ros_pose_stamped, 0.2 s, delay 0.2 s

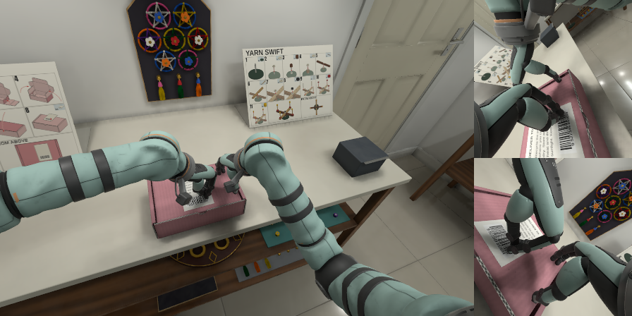R 534 -186 860, 4 0 -100, 98 20 4, 62, tips 13 1 105, 18 76 105, 3 77 105. L 510 -114 859, -1 4 -100, -39 92 4, 0, tips 11 -39 101, 21 -39 104, 2 -40 104. Base. Head -22 34. Camera 167 -34 1322, 66 -31 -69, -37 -93 7
right_pose: {position: {x: 0.5340, y: -0.1856, z: 0.8600}, orientation: {x: 0.631, y: 0.775, z: 0.015, w: 0.015}}
right_gripper: {position: 0.0622}
right_thumb: {thumb_x: 0.0128, thumb_y: 0.0012, thumb_z: 0.1046}
right_index: {index_x: 0.0180, index_y: 0.0755, index_z: 0.1052}
right_middle: {middle_x: 0.0034, middle_y: 0.0766, middle_z: 0.1052}
left_pose: {position: {x: 0.5105, y: -0.1141, z: 0.8593}, orientation: {x: 0.199, y: -0.980, z: -0.019, w: 0.003}}
left_gripper: {position: 0.0000}
left_thumb: {thumb_x: 0.0109, thumb_y: -0.0386, thumb_z: 0.1011}
left_index: {index_x: 0.0206, index_y: -0.0394, index_z: 0.1043}
left_middle: {middle_x: 0.0022, middle_y: -0.0401, middle_z: 0.1042}
base: {forward: 0.0000, left: 0.0000, turn_left: 0.000}
head: {pan: -0.385, tilt: 0.591}

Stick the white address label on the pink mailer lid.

right_pose: {position: {x: 0.5340, y: -0.1856, z: 0.8489}, orientation: {x: 0.630, y: 0.776, z: 0.007, w: 0.005}}
right_gripper: {position: 0.0601}
right_thumb: {thumb_x: 0.0125, thumb_y: 0.0043, thumb_z: 0.1046}
right_index: {index_x: 0.0181, index_y: 0.0765, index_z: 0.1052}
right_middle: {middle_x: 0.0044, middle_y: 0.0767, middle_z: 0.1075}
left_pose: {position: {x: 0.4909, y: -0.0789, z: 0.8537}, orientation: {x: 0.199, y: -0.980, z: -0.018, w: 0.005}}
left_gripper: {position: 0.0004}
left_thumb: {thumb_x: 0.0097, thumb_y: -0.0394, thumb_z: 0.1009}
left_index: {index_x: 0.0216, index_y: -0.0408, index_z: 0.1050}
left_middle: {middle_x: 0.0015, middle_y: -0.0428, middle_z: 0.1061}
head: {pan: -0.384, tilt: 0.591}
